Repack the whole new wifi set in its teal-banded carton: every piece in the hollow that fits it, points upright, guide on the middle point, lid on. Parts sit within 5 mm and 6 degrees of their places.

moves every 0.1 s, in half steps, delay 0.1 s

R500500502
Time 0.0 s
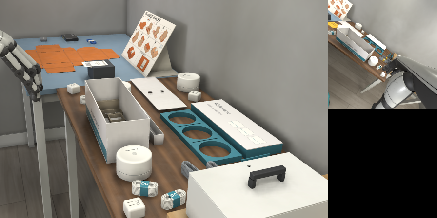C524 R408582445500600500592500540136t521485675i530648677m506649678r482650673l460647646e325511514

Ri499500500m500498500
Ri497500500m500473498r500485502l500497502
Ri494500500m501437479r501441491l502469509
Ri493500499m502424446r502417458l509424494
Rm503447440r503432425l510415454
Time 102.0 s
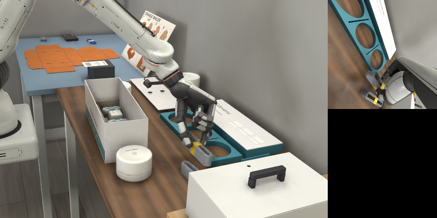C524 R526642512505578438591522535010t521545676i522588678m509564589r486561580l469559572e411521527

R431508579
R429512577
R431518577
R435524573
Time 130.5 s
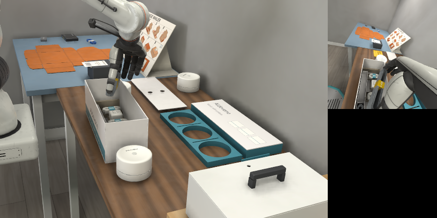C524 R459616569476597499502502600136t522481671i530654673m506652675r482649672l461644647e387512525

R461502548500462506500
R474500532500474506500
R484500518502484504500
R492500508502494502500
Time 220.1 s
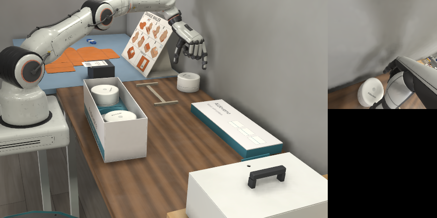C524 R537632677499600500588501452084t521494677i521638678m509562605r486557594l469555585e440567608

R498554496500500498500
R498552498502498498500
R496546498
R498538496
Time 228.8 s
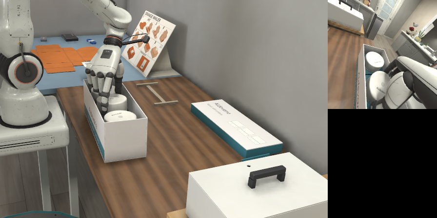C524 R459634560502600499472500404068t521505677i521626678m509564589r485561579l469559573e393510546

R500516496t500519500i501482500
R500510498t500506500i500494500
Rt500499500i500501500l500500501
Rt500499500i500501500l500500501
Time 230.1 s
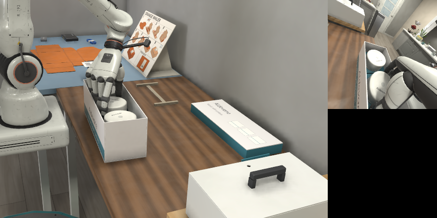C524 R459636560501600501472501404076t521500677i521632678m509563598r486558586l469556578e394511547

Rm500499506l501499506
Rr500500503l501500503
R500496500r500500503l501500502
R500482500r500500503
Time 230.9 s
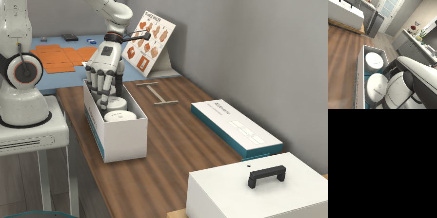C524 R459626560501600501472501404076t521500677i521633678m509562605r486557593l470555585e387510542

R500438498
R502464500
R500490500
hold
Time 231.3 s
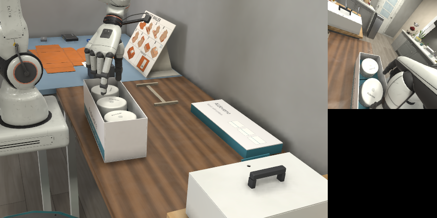C524 R459615560501600501472501404076t521500677i521633678m509562605r486557593l470555585e383511540

hold
B499499500
B493494500
B483484500
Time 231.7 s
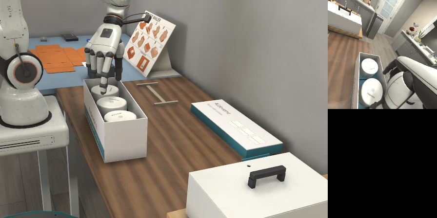C524 R459615560501600501472501404076t521500677i521633678m509562605r486557593l470555585e383511539

B473472499
B465464499
B461461499
B463464500
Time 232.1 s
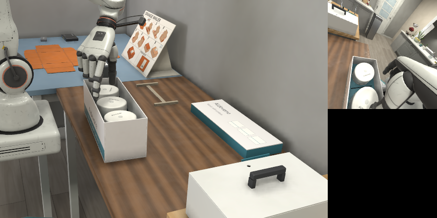C524 R452615543501600500472501404076t521500677i521633678m509562605r486557593l470555585e375511520

B469469500
B478478500
B489489500
hold
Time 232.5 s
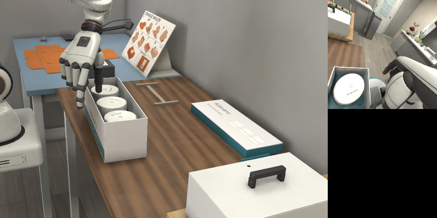C524 R445615527501600501472502404076t521500677i521633678m509562605r486557593l470555585e369511507

hold
hold
hold
R528502490500496500500t500501500i500499500
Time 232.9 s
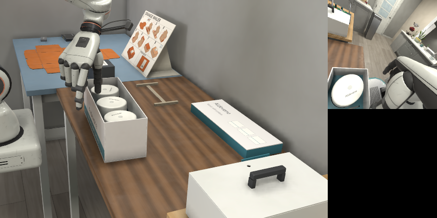C524 R445615528501600501472501404076t521500677i521633678m509562605r486557593l470555585e370511508

R558504481500492500500t500507500i500494500
R582506473500488500500t500512500i500488500
R594506471498486500500t500512500i500488500
R602506469498486500500t500511500i500488500
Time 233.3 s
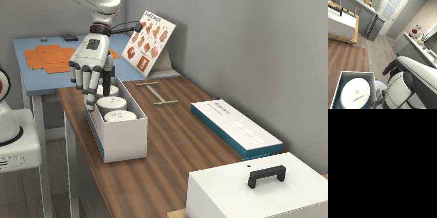C524 R458616523500600501478501402063t521509677i521623678m509562605r486557593l470555585e379510513

R606506469498486498500t500510500i500488500
R604506469498486498500t500510500i500488500
R604508467498484498500t500510500i500488500
R602508467498484496500t500509500i500488500
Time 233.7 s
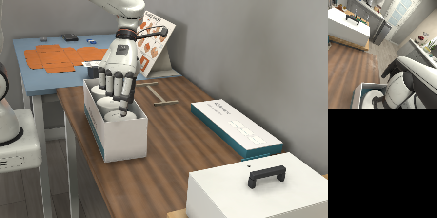C524 R481618517499600500489500401042t521521677i522608678m509562605r486557593l470555585e394513518

R602506467498486496500t500509500i500488500
R604504467498486496500t500510500i500487500
R604506467498484496500t500511500i500487500
R600506469500484496500t500511500i500492500
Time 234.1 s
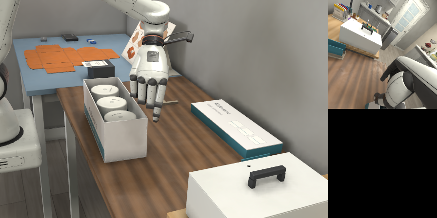C524 R503620510499600499499499400022t521533677i522593678m509562605r486557593l470555585e408517520

R604506469500484496500t500511500i500494500
R602506469498486496500t500503500
R602506469498486496500t500505499i501491498m500500499r500500499l500500499
R602506469498484496500t500502500i500499500m499500500r500500501l501500500
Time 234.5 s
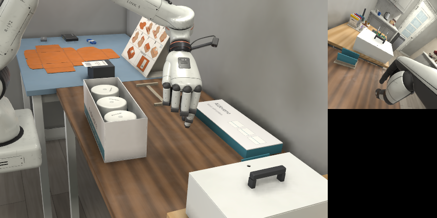C524 R526621503499600498511498401008t521544677i522584679m509562605r486557593l470555585e424525520

R600504467498484496500t500504500r500500501
R602504467498486496500t500503499i500499499r500501500
R602506469500486496500t500503500i500502500r500501500
R602506469500484496500t500501500
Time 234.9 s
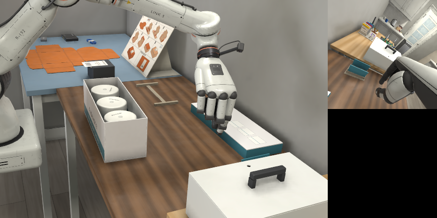C524 R549623496499600497522498402002t522548676i523581677m508562605r486557594l470555584e439538518

R596506469498486496500
R580504475498488494500
R556502483498492494500
R532498490500494494500
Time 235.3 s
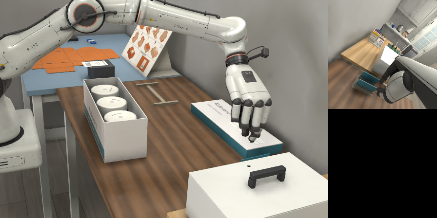C524 R568625490499600497531497405003t522549676i523583678m508562606r486558594l470555585e451552516

R518498496
hold
R502498500
hold
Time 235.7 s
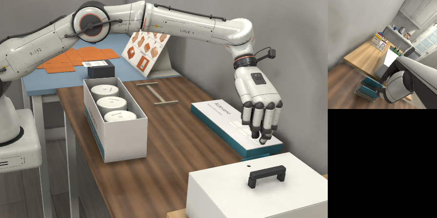C524 R572625489501600497533497406003t522549676i523583678m508562606r486558594l470555585e452555516

hold
R498498500500500500500
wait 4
R496496502
R494496504
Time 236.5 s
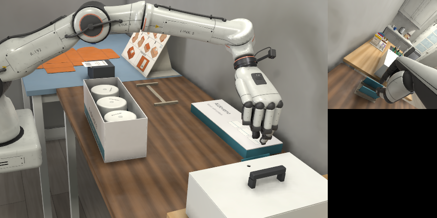C524 R572625489501600497533497406003t522549676i523583678m508562606r486558594l470555585e452555516

hold
hold
hold
R498518502
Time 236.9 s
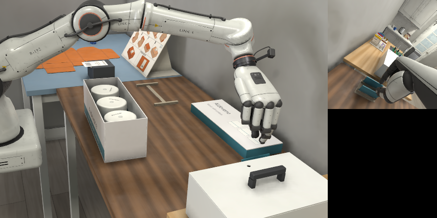C524 R571625489501600497533497406003t522549676i523583678m508562606r486558594l470555585e452554516

R498540502
R498556504
R498554502
R498548502
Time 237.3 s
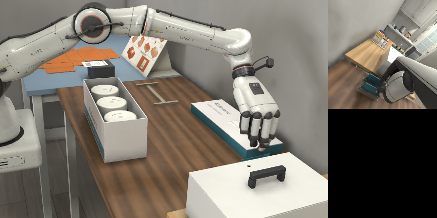C524 R571635490501600497533497406003t522549676i523583678m508562606r486558594l470555585e453556516

R498538500
R498528500
R498520500
R498510500
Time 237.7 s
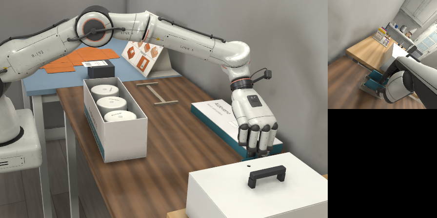C524 R571643490501600497533497406003t522549676i523583678m508562606r486558594l470555585e454558516

hold
hold
Rt500502500i500498500
Rt500504500i500496500
Ri500496500
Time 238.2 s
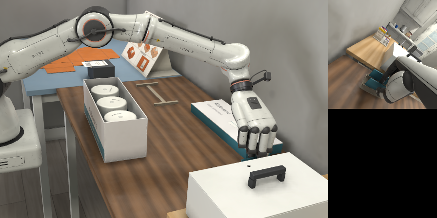C524 R571643490501600497533497406000t522550676i523582678m508562605r486558594l470555585e454558516

Rt499504500i500495500m501500500
Rt499504500i500495500
Rt500504500i501495500
Rt500504500
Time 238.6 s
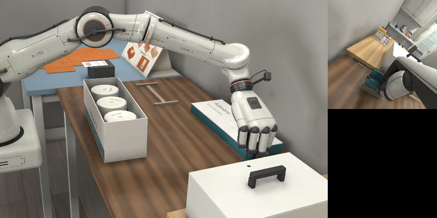C524 R571643490501600497533496406000t521555677i523577679m509562605r486558594l470555585e454558516

Rt501503499i501496499
Rt501508497i501491496m500500496r500500496l500501497
Rt501513495i502485494m500499495l501500496
Rt501514495r500500496l501500496
R498494500m500500495r500500496l501501496
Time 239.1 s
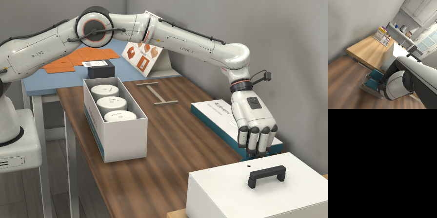C524 R571643490501600497533496406000t521556676i523575678m509561601r486557590l470556581e454558516

R498478500m500500495r500500496l501501496
R498458500m500500496r500501496
R494434502m500500496r500501496l500501497
R484420506m500500496r500501496l500501497
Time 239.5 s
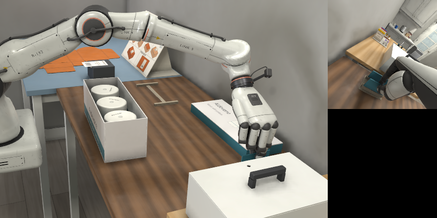C524 R571637490501600497533496406000t521556676i523575678m509561596r486558585l471557577e452556516

R460420520500502502500
R438426533m500501497r499501497l500501497
R424434541498502502500
R416440543498502504500m500501497r499502498
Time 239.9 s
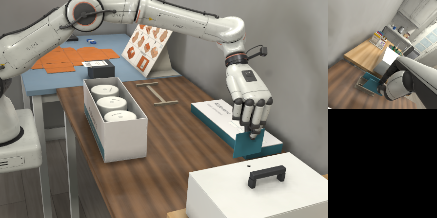C524 R562621495501600496532496405000t521556676i523575678m509562592r486559581l470558573e442541518

R414448543m500502498l500501499
R412452543500502506500
R409458545r500502499
R409466547500504506500
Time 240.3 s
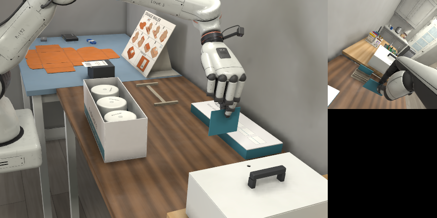C524 R543609505500600496531496405000t521556676i523575678m509564589r486560580l469560572e426527521

R407472549
R403480551498502506500
R401488551498502506500
R401494551500504506500
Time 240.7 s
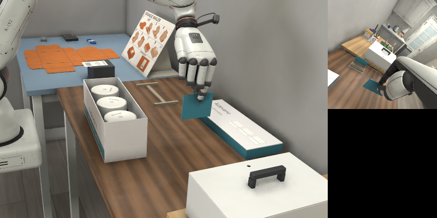C524 R523604515498600494529495405000t521556676i523575678m509564589r486561579l469560572e411519522

R403498549500504506500
R403500549
R401502551500502506500
R401500551500502506500
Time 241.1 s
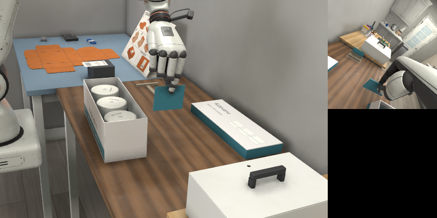C524 R503604526497600494528495404000t521556676i523575678m509564589r486561579l469560572e397514521

R403500549500504506500
R401500549500504506500
R401502551500502506500
R407502549500502506500
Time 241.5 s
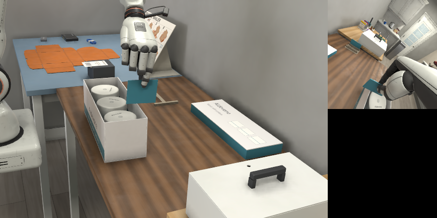C524 R481604537495600493526495404000t521556676i523575678m509564589r486561579l469560572e387511519

R426500537500502506500
R446500525500502506500
R468502516
R484502508
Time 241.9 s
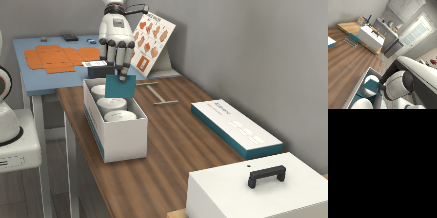C524 R467604545493599492525494403000t521556676i523575678m509564589r486561579l469560572e383511517

R494500502
R498500500
hold
hold
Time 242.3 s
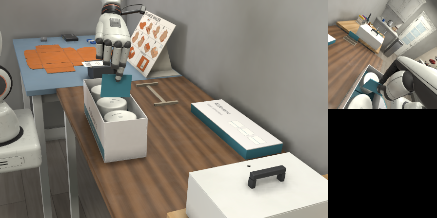C524 R466604546492599493525495403000t521556676i523575678m509564589r486561579l469560572e383511518

hold
R498498498
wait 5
R502500498
hold
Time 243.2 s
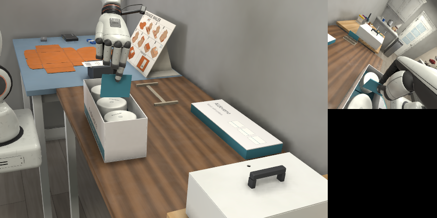C524 R465604546491599493525495403000t521556676i523575678m509564589r486561579l469560572e383511518

hold
hold
R500524498500502500500
R500550498498504500500
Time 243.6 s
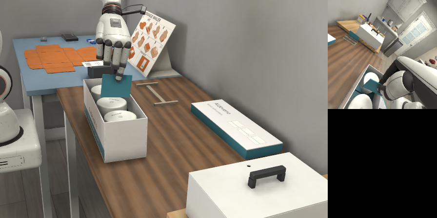C524 R466606546491599493524495403000t521556676i523575678m509564589r486561579l469560572e383511518

R500570498
R500576500
R500560498
R498538498
